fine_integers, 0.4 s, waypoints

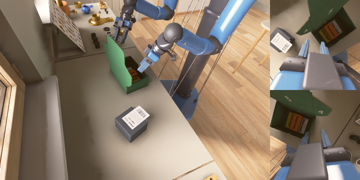R 505 -165 193, 43 21 -88, 52 -85 5, 40. L 520 127 212, 38 -30 -87, -72 -69 -7, 40. Base. Camera 857 597 710, -35 -54 -76, -87 50 5
50454,-16459,19312,-28523,-8265,-7386,3982,51976,12736,21200,26830,-11646,7331,3994,0,0,0

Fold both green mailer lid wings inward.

55655,-17895,21538,-24144,-15612,-7535,3982,57340,15456,22881,21845,-18290,7496,3993,-12,7,-2
